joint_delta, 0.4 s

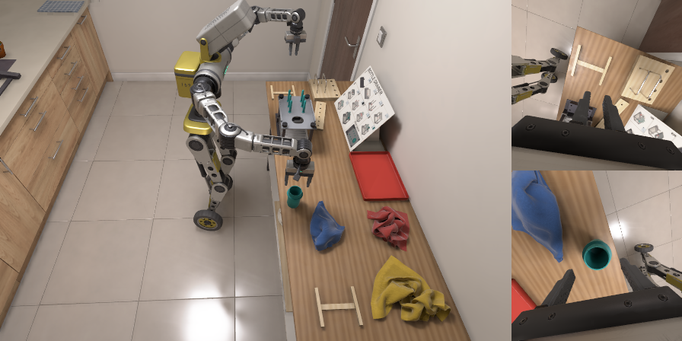R joints 93 57 -95 59 -87 88 87, 518 -471 152, 0 0 -100, -100 -8 0, 82. L joints 114 68 -97 97 101 -105 -43, 420 370 282, 0 0 -100, 95 30 0, 23. Torso joints 470. Base. Camera 443 -1363 1238, -8 65 -76, 99 15 3

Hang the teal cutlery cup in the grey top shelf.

R447493495489498447496500 B500500500
